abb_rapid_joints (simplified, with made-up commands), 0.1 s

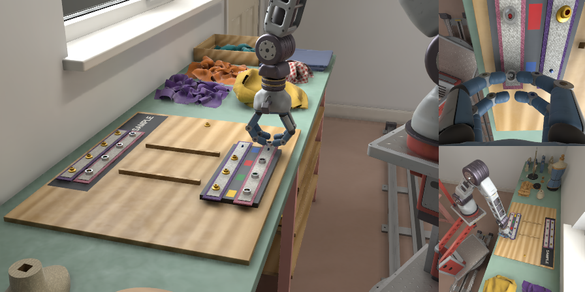R joints 80 38 129 0 14 -18, 353 -412 41, 0 0 -100, 48 -88 0, 14, tips 19 -16 131, 18 14 131, -18 11 130, -18 -12 130. Torso joints 417. Base. Camera 1322 362 581, -65 -64 -41, -71 71 0
MoveAbsJ [79.9,37.5,128.7,0.1,13.7,-18.4], v10, fine, tool0;
g_MoveTo 14.4;
Set_thumb [18.8,-16.0,130.6];
Set_index [18.4,14.4,131.2];
Set_middle [-18.4,11.5,130.2];
Set_ring [-18.4,-11.9,130.3];
Set_torso [416.8];
Set_base [0.0,0.0,0.0];

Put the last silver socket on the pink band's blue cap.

MoveAbsJ [79.8,38.0,128.5,0.1,13.5,-18.3], v20, fine, tool0;
g_MoveTo 10.9;
Set_thumb [18.8,-14.6,129.8];
Set_index [18.4,11.8,130.2];
Set_middle [-18.4,11.3,130.2];
Set_ring [-18.4,-11.4,130.3];
Set_base [-0.1,0.0,0.0];
